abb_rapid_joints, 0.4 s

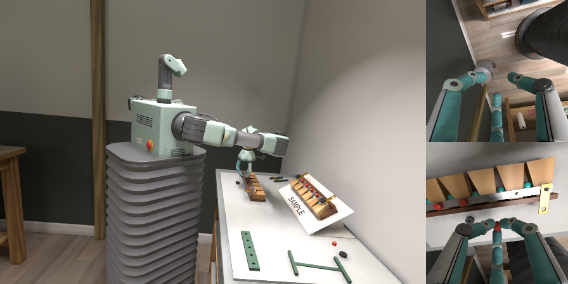R joints 81 31 -87 102 -134 109 26, 490 -126 103, 0 0 -100, -99 -17 0, 11, tips 0 -12 147, 12 7 146, -13 8 147. L joints 109 78 -104 126 -121 111 -101, 356 384 197, 0 0 -100, -39 -92 0, 44, tips 0 30 147, 26 -15 147, -26 -15 147. Torso joints 434. Base. Camera -508 -913 547, 66 72 -21, 74 -66 9
T_ROB_R: MoveAbsJ [80.6,31.0,-87.1,101.9,-133.8,109.1,25.9], vmax, fine, tool0;
T_ROB_R: g_MoveTo 11.0;
T_ROB_R: Set_thumb [0.0,-12.2,146.7];
T_ROB_R: Set_index [11.7,6.8,146.1];
T_ROB_R: Set_middle [-12.5,7.7,146.6];
T_ROB_L: MoveAbsJ [108.8,78.0,-103.9,126.2,-120.6,111.2,-101.1], vmax, fine, tool0;
T_ROB_L: g_MoveTo 44.1;
T_ROB_L: Set_thumb [0.0,30.1,146.8];
T_ROB_L: Set_index [25.9,-15.3,147.1];
T_ROB_L: Set_middle [-25.7,-15.3,146.9];
Set_torso [434.1];
Set_base [0.0,0.0,0.0];

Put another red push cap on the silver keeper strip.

T_ROB_R: MoveAbsJ [79.6,34.0,-84.7,103.1,-134.9,110.9,35.4], vmax, fine, tool0;
T_ROB_R: g_MoveTo 0.0;
T_ROB_R: Set_thumb [0.0,-7.4,144.7];
T_ROB_R: Set_index [7.7,5.0,144.3];
T_ROB_R: Set_middle [-6.5,2.8,143.6];
T_ROB_L: MoveAbsJ [108.8,77.9,-103.9,126.3,-120.6,111.2,-101.0], vmax, fine, tool0;
T_ROB_L: g_MoveTo 43.9;
T_ROB_L: Set_thumb [0.0,29.5,146.8];
T_ROB_L: Set_index [26.0,-15.4,147.0];
T_ROB_L: Set_middle [-25.8,-15.4,146.9];
